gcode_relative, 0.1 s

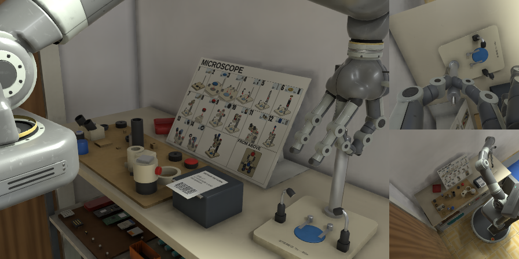R 580 -379 184, 0 -1 -100, -90 43 -1, 0, tips 0 -15 174, 30 110 169, 0 2 175, -30 109 169. Base. Camera -163 -633 473, 70 63 -34, 67 -74 1

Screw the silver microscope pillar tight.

G91 G1 X0.0 Y0.0 Z0.0 A0.0 B0.0 C0.0 S30.2
M100 (thumb) 0.0 -9.8 2.0
M100 (middle) 0.0 14.8 3.4
M100 (ring) 0.0 3.4 -2.9
